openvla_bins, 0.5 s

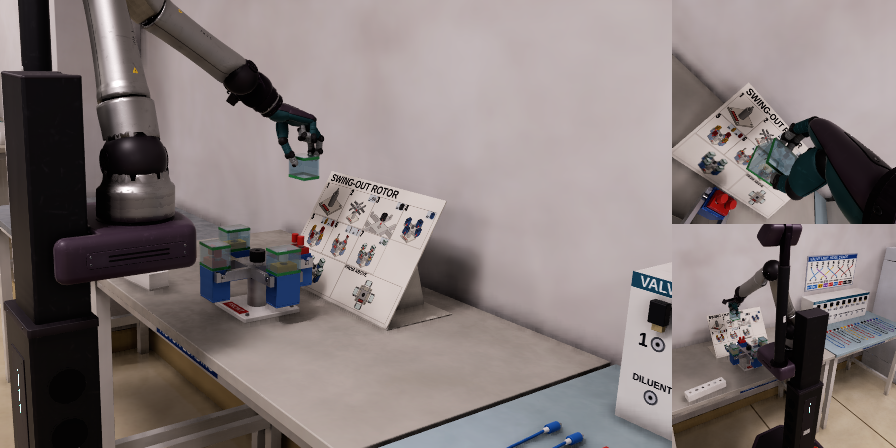R -74 -150 1758, 25 96 17, 77 -30 57, 37, tips 14 21 124, 24 73 125, 6 73 125, -10 43 56, -22 42 51. Base. Camera 589, 3 -97 -23

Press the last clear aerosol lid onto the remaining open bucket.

122 196 125 127 131 130 60 128 128 128 128 128 128 128 128 128 128 128 128 128 128 128 128 128 128
